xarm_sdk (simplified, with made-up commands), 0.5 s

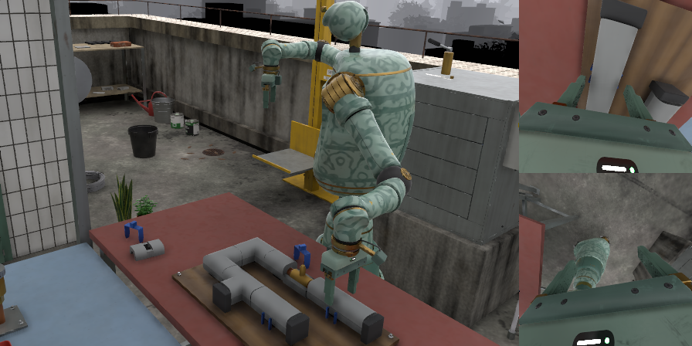R 395 -260 305, 0 0 -100, 0 -100 0, 110. L -35 691 79, 0 0 -100, 59 81 0, 70. Base. Camera -92 1715 768, 24 -90 -36, -96 -27 3
right.set_servo_cartesian([395.2, -260.1, 305.0, 180.0, 0.0, 0.0])
right.set_gripper_position(850)
left.set_servo_cartesian([-34.8, 691.0, 78.5, -179.9, 0.2, 144.2])
left.set_gripper_position(539)
base.move(0.0, 0.0, 0.0)

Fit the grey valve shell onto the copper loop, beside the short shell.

right.set_servo_cartesian([395.3, -260.1, 304.9, 180.0, 0.0, 0.0])
left.set_servo_cartesian([57.1, 732.0, 133.1, -180.0, 0.0, 153.2])
left.set_gripper_position(563)
